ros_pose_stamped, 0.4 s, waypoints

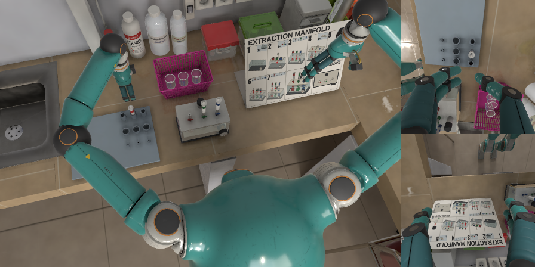R 386 -333 386, 0 1 -100, 0 100 1, 126, tips 0 -75 146, 12 74 147, -12 74 147. L 569 281 202, -6 2 -100, 100 0 -6, 24, tips 0 21 145, 12 -20 147, -12 -20 146. Base. Camera -47 169 1156, 38 -10 -92, -23 -97 1
right_pose: {position: {x: 0.3861, y: -0.3335, z: 0.3863}, orientation: {x: 0.000, y: -1.000, z: -0.005, w: 0.001}}
right_gripper: {position: 0.1261}
right_thumb: {thumb_x: 0.0000, thumb_y: -0.0749, thumb_z: 0.1456}
right_index: {index_x: 0.0115, index_y: 0.0736, index_z: 0.1467}
right_middle: {middle_x: -0.0115, middle_y: 0.0736, middle_z: 0.1467}
left_pose: {position: {x: 0.5687, y: 0.2807, z: 0.2017}, orientation: {x: -0.708, y: -0.705, z: 0.015, w: 0.026}}
left_gripper: {position: 0.0237}
left_thumb: {thumb_x: 0.0000, thumb_y: 0.0206, thumb_z: 0.1453}
left_index: {index_x: 0.0115, index_y: -0.0204, index_z: 0.1467}
left_middle: {middle_x: -0.0115, middle_y: -0.0200, middle_z: 0.1464}
base: {forward: 0.0000, left: 0.0000, turn_left: 0.000}

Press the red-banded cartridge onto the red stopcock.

right_pose: {position: {x: 0.3860, y: -0.3334, z: 0.3861}, orientation: {x: 0.000, y: -1.000, z: -0.005, w: 0.001}}
left_pose: {position: {x: 0.5767, y: 0.2990, z: 0.1068}, orientation: {x: -0.708, y: -0.705, z: 0.013, w: 0.026}}
left_gripper: {position: 0.0242}
left_thumb: {thumb_x: 0.0000, thumb_y: 0.0208, thumb_z: 0.1453}
left_index: {index_x: 0.0115, index_y: -0.0203, index_z: 0.1468}
left_middle: {middle_x: -0.0115, middle_y: -0.0200, middle_z: 0.1462}
